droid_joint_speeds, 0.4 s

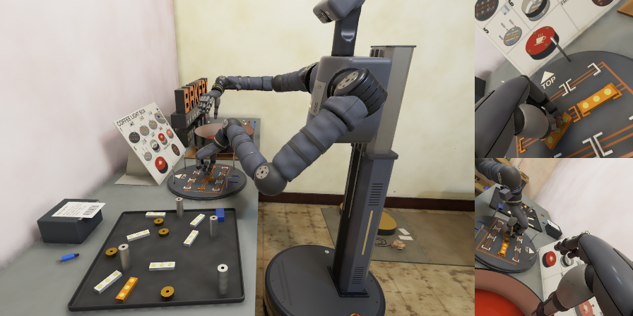R joints 52 73 -51 83 139 -67 -76, 524 -346 208, 15 41 -90, 30 85 44, 96, tips 15 -12 123, 21 106 124, 4 106 125, -13 107 122, -28 104 102. L joints 44 11 -65 99 12 -88 59, 520 -40 41, 1 0 -100, -99 12 -1, 0, tips 15 -41 124, 17 -53 126, 6 -43 74, -10 -40 66, -21 -39 60. Torso joints 651. Base. Camera 399 966 504, 0 -93 -37, -100 0 0

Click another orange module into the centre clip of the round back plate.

[0.00, 0.00, 0.00, 0.00, 0.00, 0.00, 0.00, 0.00, 0.000, 0.000, 0.000, 0.000, 0.000, 0.000, 0.000, 0.000, 0.000, 0.000, 0.000, 0.000, 0.000, 0.000, 0.000, -0.05, -0.25, 0.01, -0.11, -0.38, -0.57, 0.63, 0.84, -0.003, 0.055, 0.005, -0.007, -0.048, 0.003, 0.000, 0.000, 0.000, 0.000, 0.000, 0.000, 0.000, 0.000, 0.000, -0.001, 0.000, 0.000, 0.000]
